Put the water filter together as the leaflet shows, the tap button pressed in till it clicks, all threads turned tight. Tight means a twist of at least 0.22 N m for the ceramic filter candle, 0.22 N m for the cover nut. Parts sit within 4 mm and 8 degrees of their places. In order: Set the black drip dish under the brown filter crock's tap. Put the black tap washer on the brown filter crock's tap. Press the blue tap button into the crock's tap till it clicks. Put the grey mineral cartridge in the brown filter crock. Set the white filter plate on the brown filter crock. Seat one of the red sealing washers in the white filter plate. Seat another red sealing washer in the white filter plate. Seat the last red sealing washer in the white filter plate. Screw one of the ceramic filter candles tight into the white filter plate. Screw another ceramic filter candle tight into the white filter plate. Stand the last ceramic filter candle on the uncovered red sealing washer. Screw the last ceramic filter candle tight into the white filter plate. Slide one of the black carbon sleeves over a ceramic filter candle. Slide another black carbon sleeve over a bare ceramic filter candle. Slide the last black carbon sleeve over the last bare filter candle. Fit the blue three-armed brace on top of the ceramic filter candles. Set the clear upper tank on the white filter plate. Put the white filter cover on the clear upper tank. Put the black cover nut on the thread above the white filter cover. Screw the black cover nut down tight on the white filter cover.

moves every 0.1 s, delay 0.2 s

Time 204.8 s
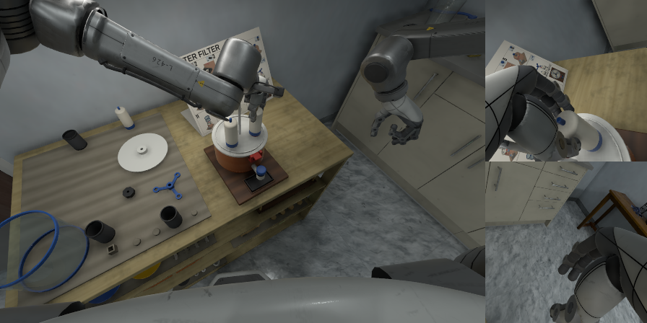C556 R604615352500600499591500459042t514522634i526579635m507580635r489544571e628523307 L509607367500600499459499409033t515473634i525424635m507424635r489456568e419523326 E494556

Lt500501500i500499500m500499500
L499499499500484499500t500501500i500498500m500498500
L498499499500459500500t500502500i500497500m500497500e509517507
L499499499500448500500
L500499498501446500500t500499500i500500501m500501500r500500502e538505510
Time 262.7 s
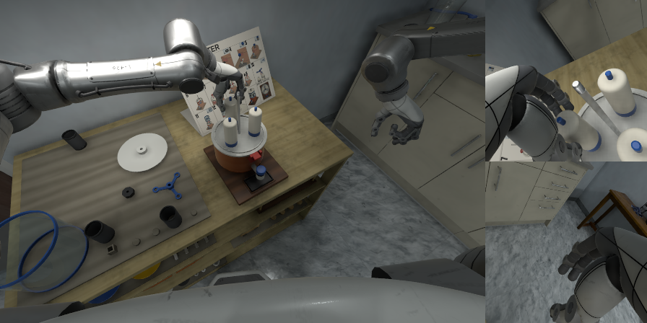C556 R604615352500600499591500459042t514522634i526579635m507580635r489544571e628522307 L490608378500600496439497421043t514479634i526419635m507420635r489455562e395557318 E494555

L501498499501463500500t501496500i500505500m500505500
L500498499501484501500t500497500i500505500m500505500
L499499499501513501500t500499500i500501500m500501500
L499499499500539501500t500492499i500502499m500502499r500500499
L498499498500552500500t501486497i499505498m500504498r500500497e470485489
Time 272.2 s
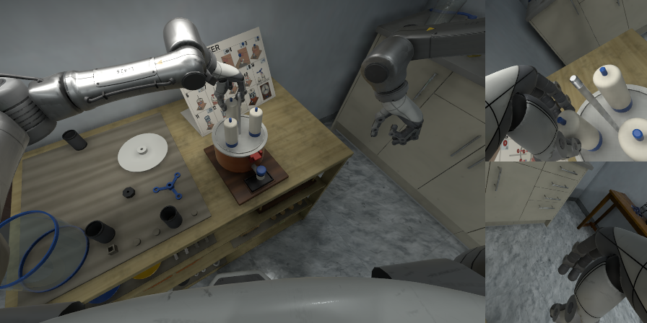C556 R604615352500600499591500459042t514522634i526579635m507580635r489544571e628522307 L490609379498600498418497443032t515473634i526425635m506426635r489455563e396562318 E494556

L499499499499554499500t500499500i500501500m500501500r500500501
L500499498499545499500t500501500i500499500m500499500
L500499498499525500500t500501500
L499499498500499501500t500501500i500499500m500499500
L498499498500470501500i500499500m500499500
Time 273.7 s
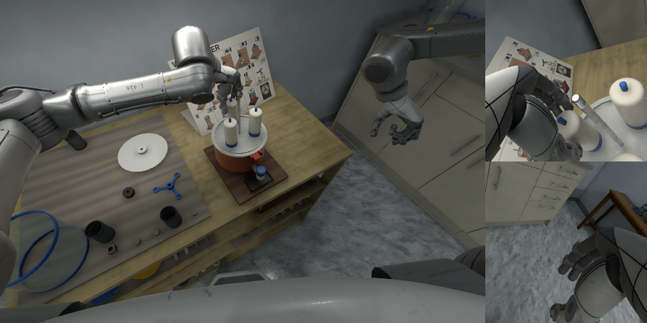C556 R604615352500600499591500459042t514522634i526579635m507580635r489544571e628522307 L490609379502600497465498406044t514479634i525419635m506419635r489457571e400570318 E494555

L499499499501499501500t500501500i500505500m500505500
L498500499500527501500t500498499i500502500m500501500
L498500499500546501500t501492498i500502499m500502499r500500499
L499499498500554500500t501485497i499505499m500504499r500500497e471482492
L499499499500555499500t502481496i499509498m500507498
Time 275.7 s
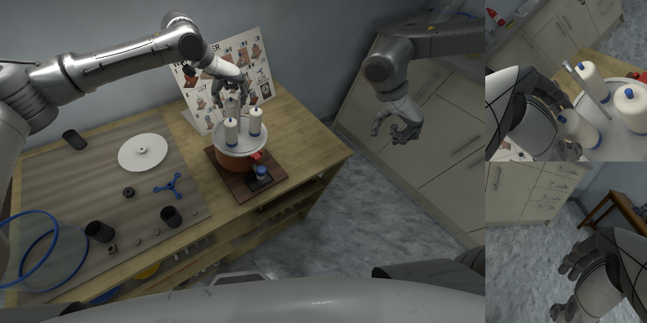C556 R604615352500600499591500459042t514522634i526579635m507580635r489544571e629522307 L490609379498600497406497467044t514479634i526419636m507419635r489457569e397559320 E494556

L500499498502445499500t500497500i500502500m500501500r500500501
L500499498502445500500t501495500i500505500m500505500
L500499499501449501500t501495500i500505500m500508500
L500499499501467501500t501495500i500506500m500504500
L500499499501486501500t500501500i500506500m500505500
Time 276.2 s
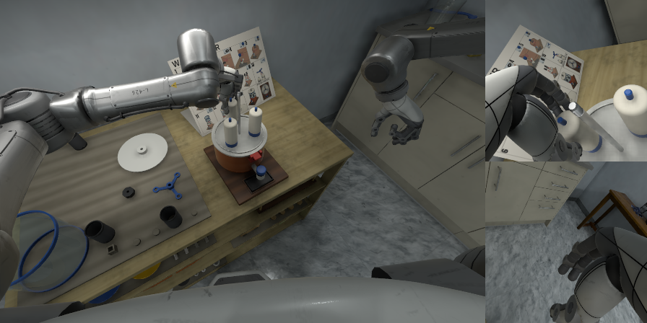C556 R604615352500600499591500459042t514522634i526579635m507580635r489544571e628522307 L490608378503600498479499402041t514478634i526420636m507420635r489457571e402571319 E494556

Lt500496499i500502499m500501499
L498499499500499501500t501489498i499503499m500504499r500500497
L499499498t501486497i499503498
Lt501488498i499504499m500504499r500500497
Lt501488498i499506499m499506499r500500497
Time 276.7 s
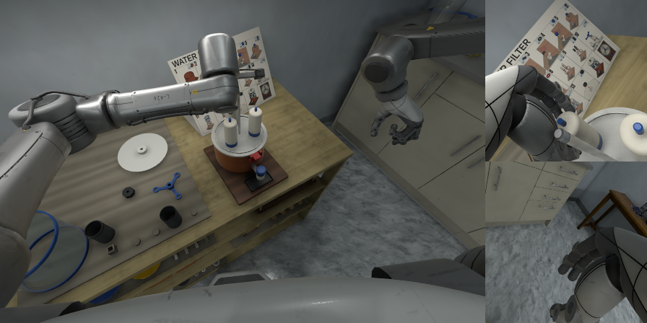C556 R604615352500600499591500459042t514522634i526579635m507580635r489544571e628522307 L490609378502600499510499401035t514476634i526425635m507425635r489457571e409574321 E494555

Lt501488498r500500497
L499499499500512500500t501488498r500500497
L499499499500534500500t501488498m500505498r500500497
L499499499500550499500t501487497r500499497
L498500499500555499500t501485497i500507499m501506498r500499497
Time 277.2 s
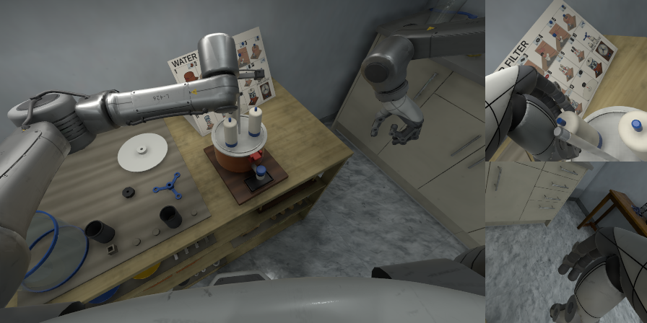C556 R604615352500600499591500459042t514522634i526579635m507580635r489544571e628522307 L490608378501600499503499400033t514475634i525425635m506426635r489456566e407573321 E494555

L499500499500554499500t501484496i499509498
L501499498499553499500t500485496i499511497r500499498
L502499497499553499500t500486496i499512497
L502499497499553499500t500486496r500499499
L502498496499553498500t500492498i500508499m500501500
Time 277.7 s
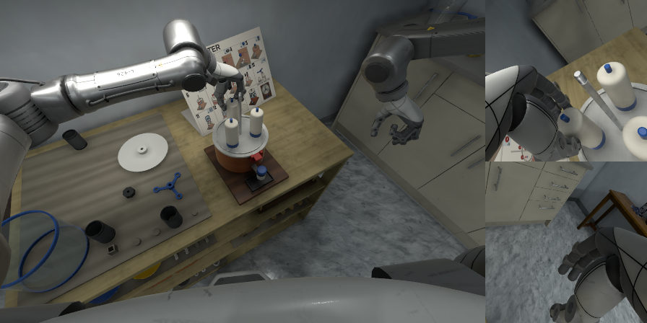C556 R604615352500600499591499459042t514522634i526579635m507580635r489544571e629522307 L490609379499600498419498441030t515472634i525423636m507430634r489455562e396564317 E494556

L502498495499554499500t500499500i500501500m500499500
L501498495499547499500t500501500i500499500m500498500r500501501
L500498495498526499500t500501500i500499500m500498500
L499498496499508500500i500499500m500499500
Lt500499500i500498500m500499500
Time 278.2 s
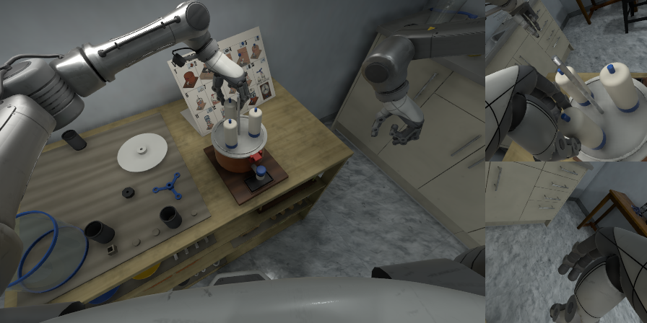C556 R604615351500600499591500459042t514522634i526579635m507580635r489544571e628522306 L490609379499600499405499532031t515474634i525422636m506430634r489455561e410560324 E494555

L498499498t500503500i500496500m500496500
Lt499505500m500491501r500501504
Lt499505500i501498500m501490501r500501506
Li501500500m500494501r500501506
L498499498t500501500r500500505
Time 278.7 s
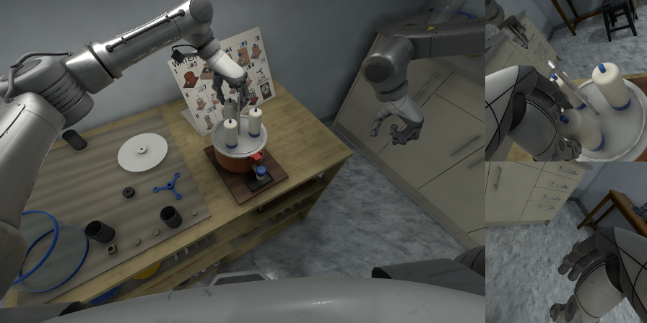C556 R604615352500600499591500459042t514522634i526579635m507580635r489544571e628522307 L490609378499600499408500539039t514477634i525419636m506424634r489456562e413560325 E494556

L497499495m500501500r500500504
L496500493500493500500
L497500495500475500500
L498499498500461500500e467500487
L498499498500456500500
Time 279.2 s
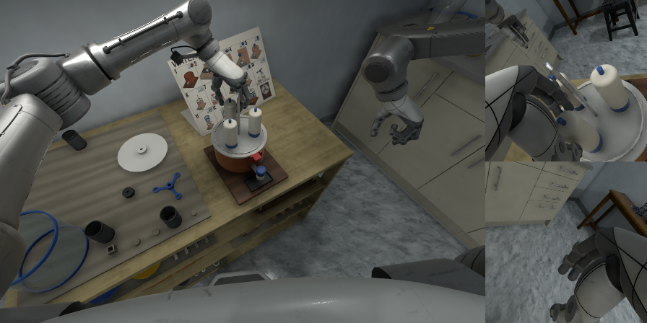C556 R604615352500600499591500459042t514522634i526579635m507580635r489544571e628522307 L490609377499600498406499535045t514480634i526419636m507419635r489457571e410560324 E494555

L499499498501455500500
L500499499501455499500
L501498499501462498500t500498500i500504499m500502500
L501499498501479499500t501494500i500507499m500506500
L500499498501493500500t501491500i500510500m500509500
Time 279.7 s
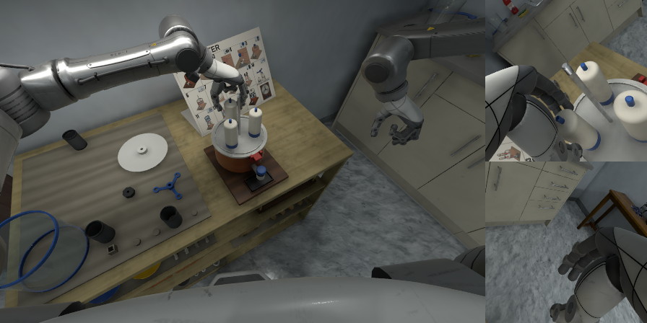C556 R604615352500600499591500459042t514522634i526579635m507580635r489544571e628522307 L489609377499600497410498456045t514480634i526419636m507419635r489457571e395559318 E494556

L499499499t502490500i500506500m500510500
L498500499500506500500t500496499i499500500m500501499
L498500499500519500500t501486496i499504498m500505497r500500497
L498500499500530500500t502477493i498510497m499510495
L499499499500534500500t502477493i499512497r500500497
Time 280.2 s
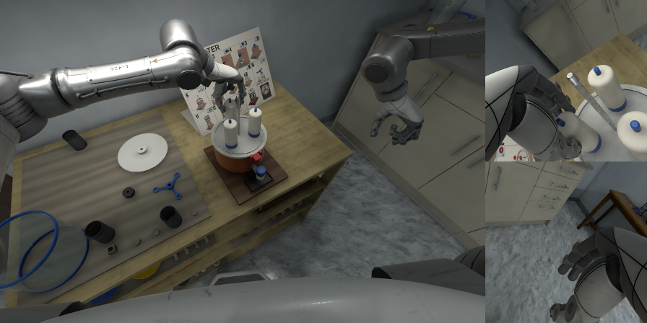C556 R604615352500600499591500459042t514522634i526579635m507580635r489544571e628522307 L490609377500600498418499443034t514475634i526425636m507424636r489457571e393561317 E494555

L499499499500534499500t502477493i499515496m500513496r500500497
L500499498499534499500t501477493i499516496r500500497
L499499497500535500500t501478494r500500497
L499499496500535501500t501478494m501511497r500499497
L499499495499530501500t501477493i498517496m501509497r500499497
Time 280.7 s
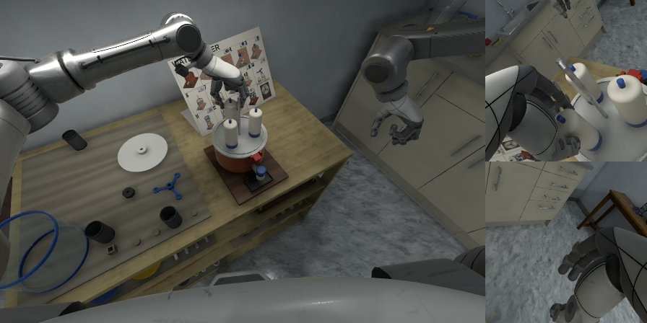C556 R604615352500600499591500459042t514522634i526579635m507580635r489544571e628522307 L490609377500600498400500499031t515472633i526423635m505426634r489456566e400558321 E494556

L499500494499517501500t501477493m501506498r500499497
L498501493500506501500t500477493m501503499
L497502494t500477493r500499498
Lt500476493
Lt500477493r499498499
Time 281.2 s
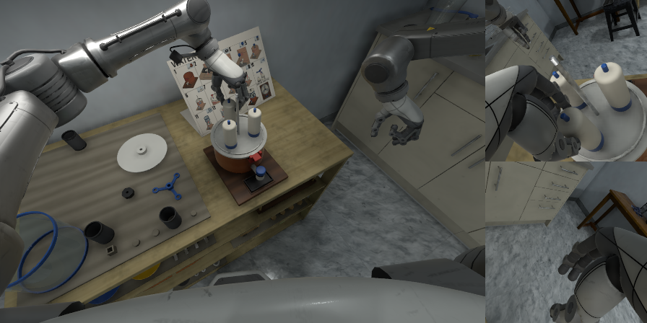C556 R604615351500600499591500459042t514522634i526579635m507580635r489544571e628522306 L490608377500600499407500537029t515472633i524424635m505431633r489455562e410558324 E494555

L499499498500500500500t500477493
Lt499476493
Lt499477493
Lt499477493
Lt499477493m501504499
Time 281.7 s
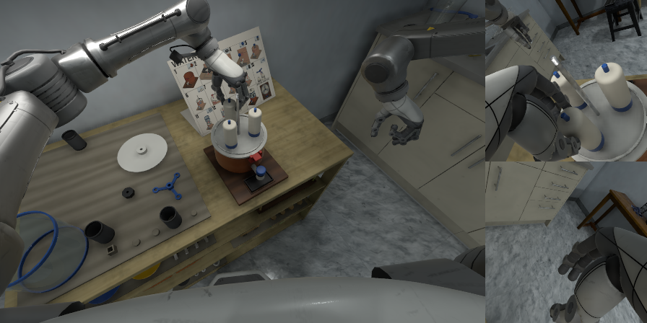C556 R604615351500600499591500459042t514522634i526579635m507580635r489544571e628522306 L490608378500600499407501536029t515472633i524424635m506430634r489453560e410558325 E494555

Lt498477493
L499499498500500500500t498477493
Lt498477493
Lt498478493
Lt498478493
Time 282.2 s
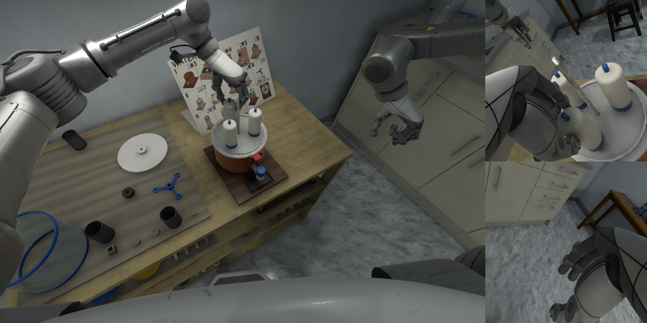C556 R604615351500600499591500459042t514522634i526579635m507580635r489544571e628522306 L490608378501600499407501536029t515471633i525423635m506430634r488453560e410558325 E494555

Lt498484496i500512497m500503499
Lt499495499i500504499m500501500
Lt500501500i500499500m500499500
hold
Li500499500m500499500
Lt500500499i500499500m500499500
Lt500501500i500497500m500497500
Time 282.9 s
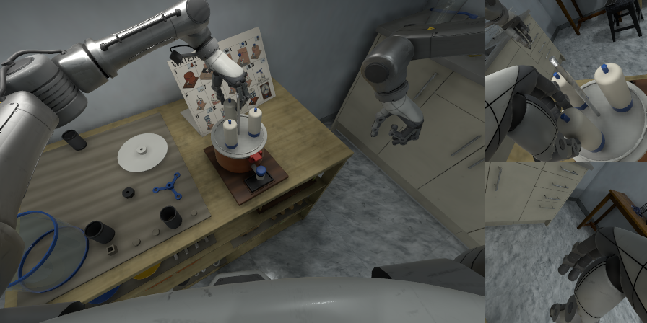C556 R604615351500600499591500459042t514522634i526579635m507580635r489544571e628522306 L490608378501600499407501536033t515474634i525422635m506428634r488453560e410558325 E494555

Lt499504500i500495500m501492500r500502504
Lt499505500i500497500m501491500r500501505
Li501500500m501494500r500501506
Lt500501500m500498500r501501506
Lr501501505
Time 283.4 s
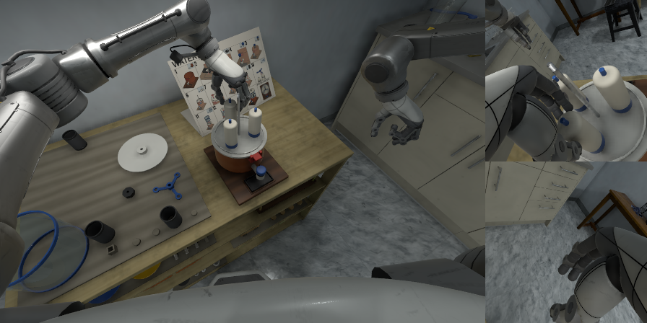C556 R604615352500600499591500459042t514522634i526579635m507580635r489544571e628522307 L490608378500600499407501536043t514478634i525418635m507420635r489455563e411558325 E494555

Lm500501501r501502504
Lr500501502
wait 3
L499498498i500499500m500499500
L498497496500501501500
L497493495500503502500
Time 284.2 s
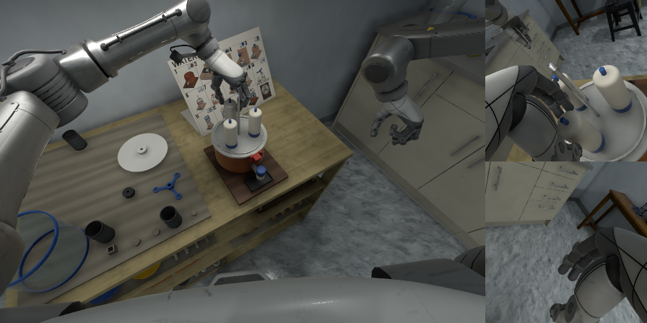C556 R604615352500600499591500459042t514522634i526579635m507580635r489544571e628522307 L490608378500600499407501536044t514480634i526419635m507419636r489457571e411559325 E494556

L498483496
L498471498t500503501i500498500m500498500
L495464497t499506501i500495500m500495500
L488463495500501500500t499508500i500493500m500493500
L476471492500504500500e485484495
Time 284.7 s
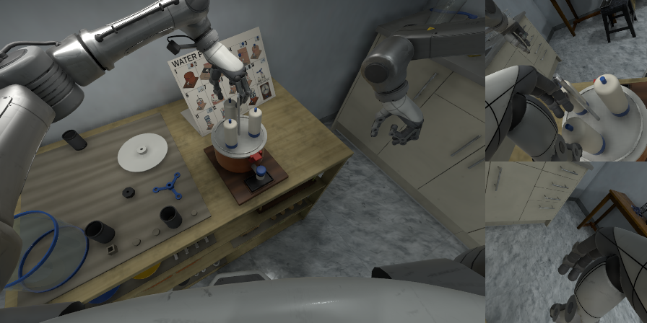C556 R604615352500600499591500459042t514522634i526579635m507580635r489544571e628522307 L489601377498600499408499539046t514480634i526418636m507418636r489457571e410554325 E494555

L465483487500506499500i500496500e479491493
L455499483499506500500e470501487
L449514480499507500500
L449525478499508500500
L453529475500509500500
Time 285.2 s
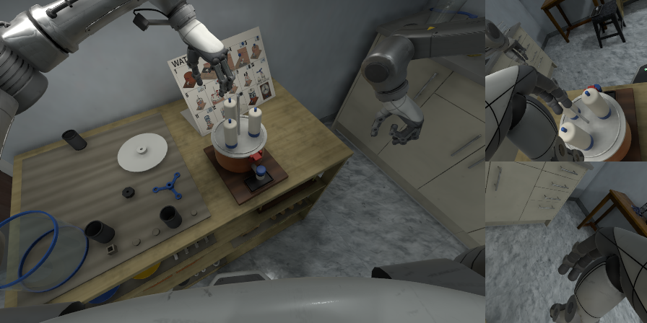C556 R604615352500600499591500459042t514522634i526579635m507580635r489544571e628522307 L475589372499600500411499545061t512488634i526410636m507411636r489457571e398548321 E494555

L457531470500509501500
L461533466499509501500e471515476
L467534461499509500500e472514474
L473534457499509500500e474513474
L480533454500509500500
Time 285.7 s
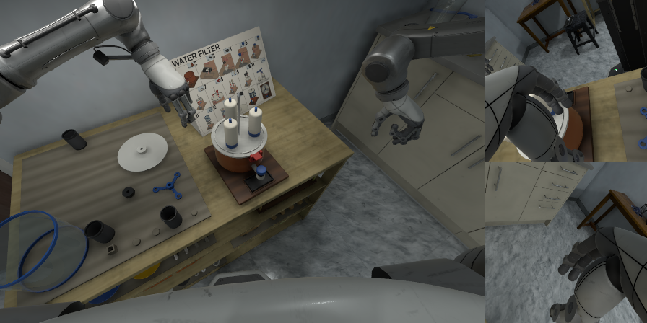C556 R604615352500600499591500459042t514522634i526579635m507580635r489544571e629522307 L451605358498600500419498559061t512488634i526410636m507411636r489457571e379557308 E494556

L487533451500509500500
L494531448499509500500
L498530447499509500500
L502529446499508500500
L505528448499507500500
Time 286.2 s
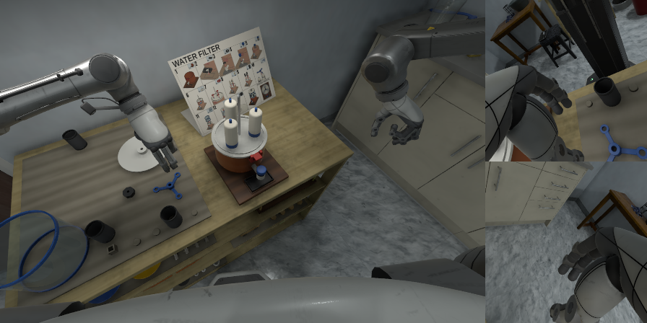C556 R604615352500600499591500459042t514522634i526579635m507580635r489544571e629522307 L442623333498600501431498572061t512488634i526410636m507411636r489457571e366564293 E494556

L507525453500507500500
L506520462500506500500
L504514474e499507494
L502509485499502499500
L501504494500501499500
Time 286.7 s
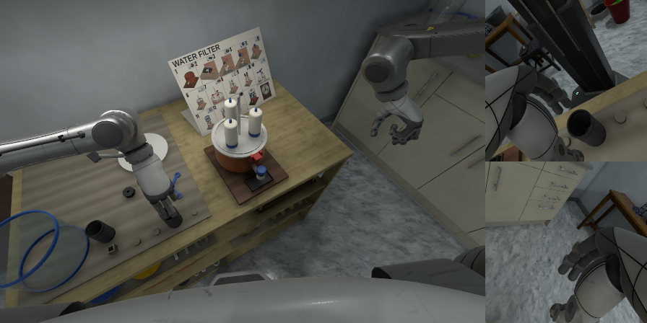C556 R604615352500600499591500459042t514522634i526579635m507580635r489544571e628522307 L444637307498600501441498581061t512488634i526410636m507411636r489457571e361573283 E494556

hold
hold
hold
L500502500499499500500
L500506501
L501511501499498499500
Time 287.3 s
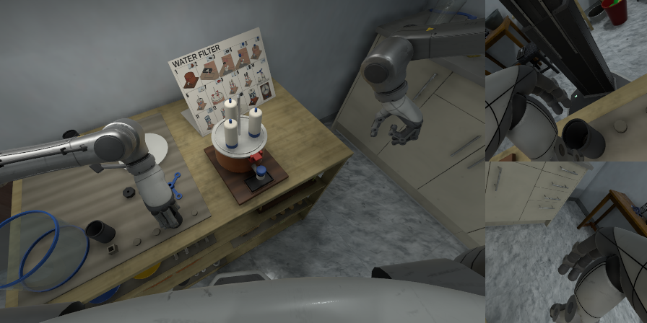C556 R604615352500600499591500459042t514522634i526579635m507580635r489544571e628523307 L445640303499600501442498582061t512488634i526410636m507411636r489457571e361574282 E494555

L501515501t500497500i500502500m500502500
L500513500t501494500i500505500m500506500
L500508500
L500503499t501495500i500505500m500506500
Lt501496500i500505500m500506500
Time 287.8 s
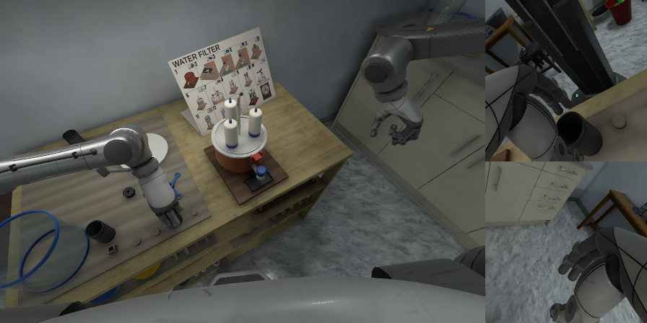C556 R604615352500600499591500459042t514522634i526579635m507580635r489544571e628522307 L445646304500600499440500580057t513486634i526412636m507413636r489457571e362578281 E494556

Li500505500m500506500
Lt500497501i500505500m500506500
Lt500501500i500505500m500500499
Li500506500
Lt500498499i500501499m500502499
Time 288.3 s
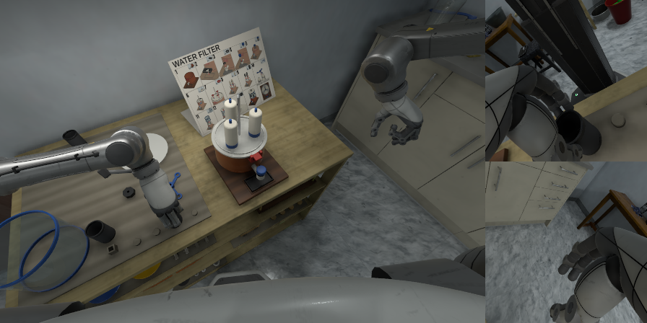C556 R604615352500600499591500459042t514522634i526579635m507580635r489544571e628523307 L445647304500600499440500580045t513481634i526420636m507421636r489457571e362578281 E494556

Lt501491499i499502499m500505499
L500496499t501485498i499504499m500507499r500500497
L500490499t501482497i499507499m500508498
L500482499t501484498r500500497
L499478499t501485498r500500497
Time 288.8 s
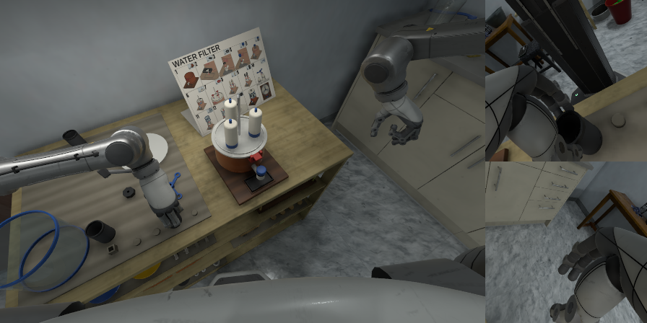C556 R604615352500600499591500459042t514522634i526579635m507580635r489544571e628522307 L445647304500600499440500580043t513481634i525422635m507422635r489457570e362578281 E494556

L499481499t501485498m499509498r500500497
L500488499t501485498r500500497
L500494499t501485498r500499497
Lt501485498r500499497
Lt501485497r500499497
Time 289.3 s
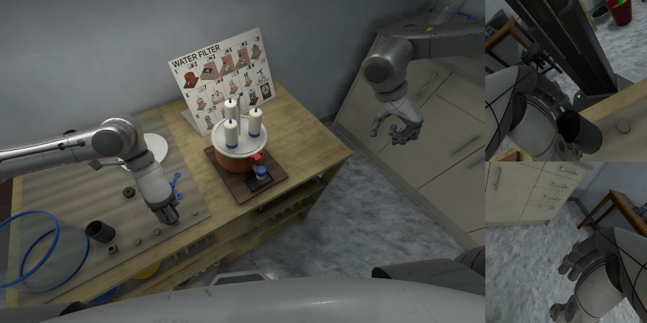C556 R604615352500600499591500459042t514522634i526579635m507580635r489544571e628523307 L445638304500600500440500580042t514480634i526422635m506422635r489456565e361573282 E494556

Lt501484497r500499498
Lt501484497
Lt501485497r500499499
Lt500485497r500499499
L500500499t500485497
Lt500485497
Lt500485497
L500499499t500485497
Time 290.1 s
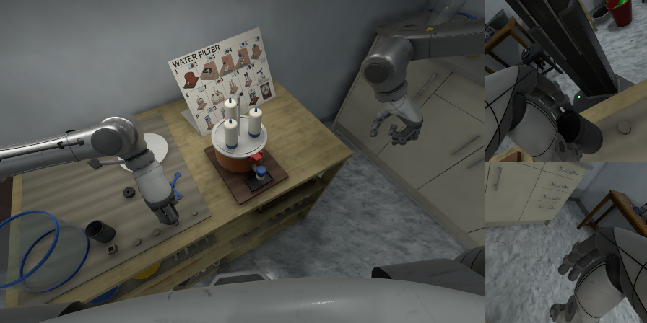C556 R604615352500600499591500459042t514522634i526579635m507580635r489544571e628523307 L446637304500600499440500580042t514480634i526422635m506422636r489454560e361573282 E494555

Lt500485497
L502497501500499500500t500485497
L505492504500496500500t500485498
L511484510500492499500t500485498
L518474517501488499500t500485498
L524466523501484500500t500485497
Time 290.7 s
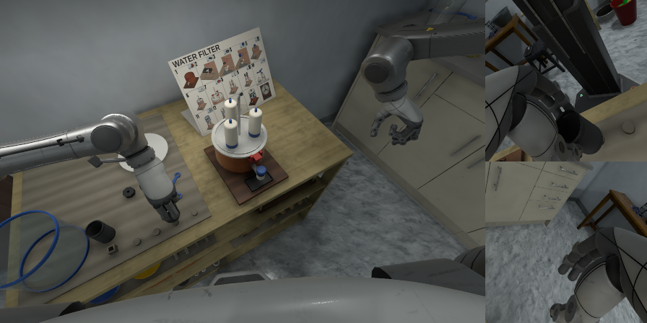C556 R604615352500600499591500459042t514522634i526579635m507580635r489544571e628523307 L447635306500600499437500578042t514480634i526422635m506422636r489454560e362573283 E494555

L529460527501481500500t500485497
L531457529501480499500t500485497
L531456529501479499500t499485497e514483523
L531456529501479499500t499485497m501508497e514479523
L531456529501479499500t499485498e516479523
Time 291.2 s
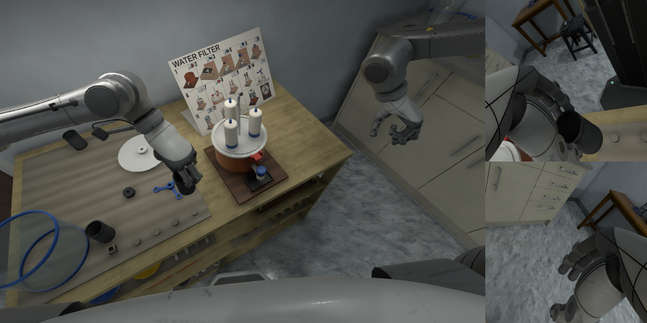C556 R604615352500600499591499459042t514522634i526579635m507580635r489544571e628522307 L462615320500600501415499553042t514480634i526422635m506422636r489454560e366566292 E494555

L531456529501479499500t499485498e519482523
L531456530501478499500t499485498e521481523
L532456530501478499500t499484497
L532456530502479500500t499484497m499508498
L532458530502478500500t499484497
